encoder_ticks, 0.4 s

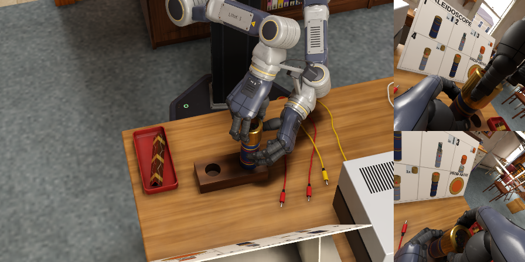R joints -22 46 -21 61 -22 -97 76, 580 -14 171, 1 1 -100, 74 -67 0, 42, tips 15 18 124, 24 75 125, 6 75 125, -10 42 56, -22 41 51. L joints -14 15 9 61 77 -33 -12, 581 -14 97, 17 -91 -37, -98 -18 0, 35, tips 14 -21 124, 24 -71 126, 6 -72 125, -10 -43 56, -22 -42 51. Torso joints 648. Base. Camera 1470 -126 1311, -62 -1 -79, 4 100 -4
1798,2567,1812,2747,1801,944,2915,42,15,18,124,24,75,125,6,75,125,-10,42,56,-22,41,51,1884,2220,2146,2746,2921,1675,1913,35,14,-21,124,24,-71,126,6,-72,125,-10,-43,56,-22,-42,51,648,0,0,2048

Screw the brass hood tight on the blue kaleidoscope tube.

1711,2720,1897,2458,1770,838,3235,27,19,54,113,22,57,120,6,57,119,-10,42,57,-21,41,52,1885,2219,2147,2749,2921,1674,1912,21,17,-56,112,22,-54,121,6,-54,118,-10,-43,56,-22,-42,51,647,0,0,2048
